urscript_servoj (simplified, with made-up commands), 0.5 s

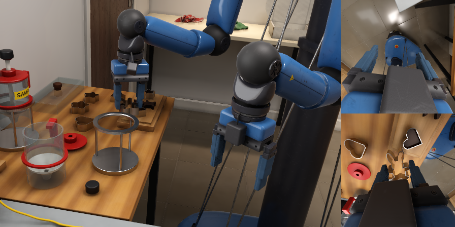R joints -16 6 103 0 -109 109, 452 -105 90, 1 0 -100, -100 4 -1, 52. L joints 17 -11 125 0 -114 8, 339 296 110, 0 0 -100, 42 -91 0, 94. Torso joints 737. Base. Camera 715 796 507, -36 -83 -42, -93 37 8
right: servoj([-0.2875, 0.1038, 1.8036, 0.0031, -1.9009, 1.9012])
right: rq_move(114)
left: servoj([0.2993, -0.1982, 2.1886, -0.0021, -1.9870, 0.1372])
left: rq_move(0)
set_torso([0.737])
set_base([0.000, 0.000, 0.0000])

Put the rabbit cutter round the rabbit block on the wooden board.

right: servoj([-0.0617, -0.0789, 2.0068, -0.0003, -1.9324, 0.8371])
right: rq_move(127)
set_base([0.000, 0.000, 0.0003])
